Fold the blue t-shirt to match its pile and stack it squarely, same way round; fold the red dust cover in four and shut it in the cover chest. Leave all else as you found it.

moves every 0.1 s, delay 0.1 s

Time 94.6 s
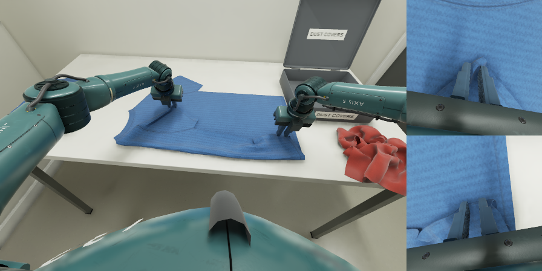C549 R574624365501598517599501490016e606543293 L469624405504592539599500490014e433555318 E506549

R502486511 L501488510502500500500
R501481510 L501485508502500499500
R501481508 L500485506
R500482506 L500486504501500500500
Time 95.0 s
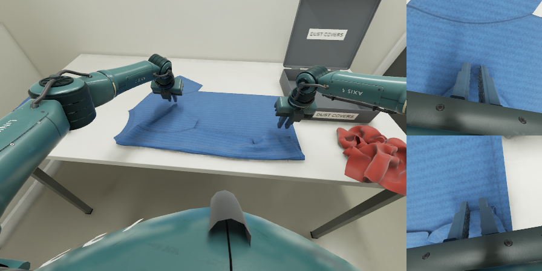C549 R575617370501598518599501490016e603541295 L469618409504591542599500490014e436553319 E506549

R501485504499500500500 L501487503
R501489503 L500490502
R500492502 L500494501
R500496501 L500497501
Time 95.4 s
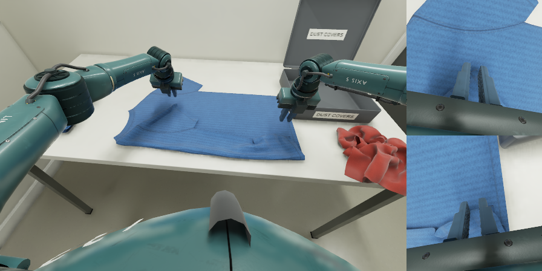C549 R575611371501599517599501490016e603539295 L469613410504590543599500490014e436551319 E506549

L500499501501500500500
R500500500
hold
hold
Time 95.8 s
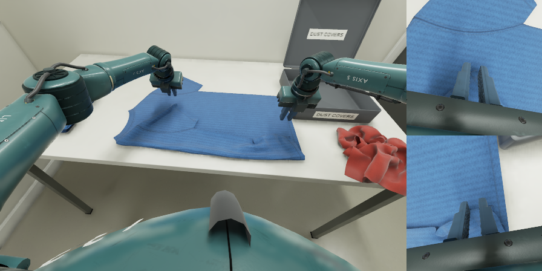C549 R575611371501599517599501490016e603538295 L469613410504590544599500490014e436550319 E506549

B507500500
B520500500
B535500500
L500503502 B546500499
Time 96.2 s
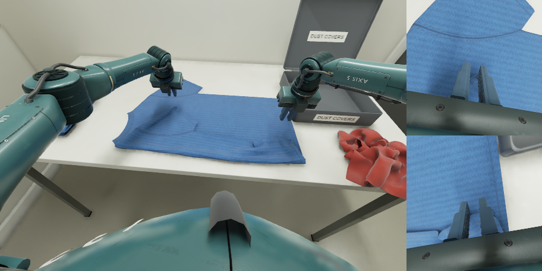C548 R575610372501598517599501490016e603538294 L470613411504590544599500490014e436550318 E506549

B555500499
B559500499
B559500500
B556500500
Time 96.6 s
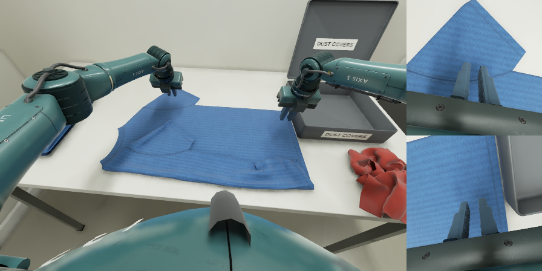C549 R575611371501599517599501490016e602538292 L469613410504590544599500490014e435550316 E506549

B549500499
B538500499
B526500500
B513500500
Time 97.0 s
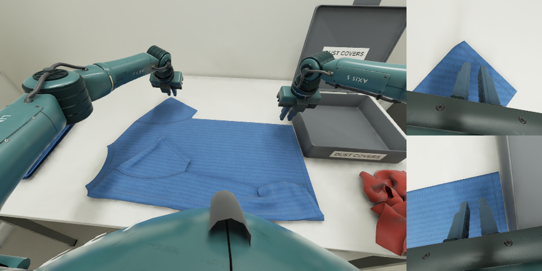C549 R575611371501599517599501490016e603538295 L469613410504590543599500490014e436550319 E506549

hold
hold
hold
hold
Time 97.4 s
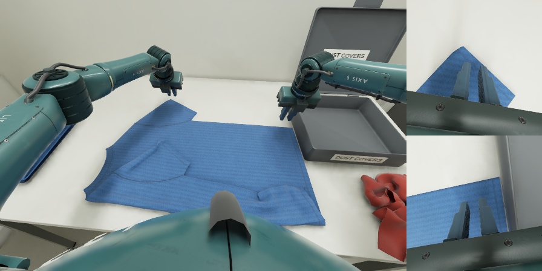C548 R575610372501599517599501490016e603538296 L469613410504590544599500490014e436550320 E506549

hold
hold
R494502501501500500524 L499502499501500500526
R489504503502500500500 L499506499
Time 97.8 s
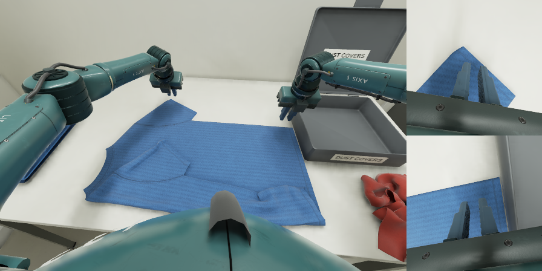C549 R575611372501599517599501490016e603538295 L469613410504590544599500490014e436550319 E506549

R485508504502500499500 L498509499501500500500
R485510506503500499500 L498510499502500500500
R488512506503500499500 L497511498502500499500
R492513505503500500500 L497511498502500499500
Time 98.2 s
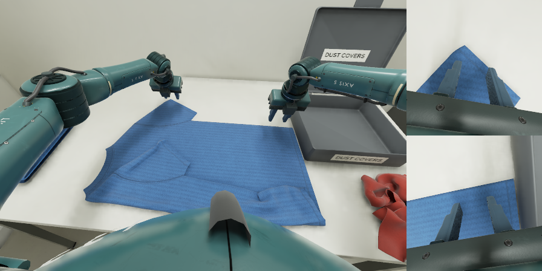C549 R569614374502598521600500490040e600540297 L469617410504589546599500490040e434552319 E506549

R496516504503500500500 L497510498502500500500
R498517504503500500500 L499510498502500500500
R499516504 L498509499502500500500
R499513503501500500500 L498507499502500500500
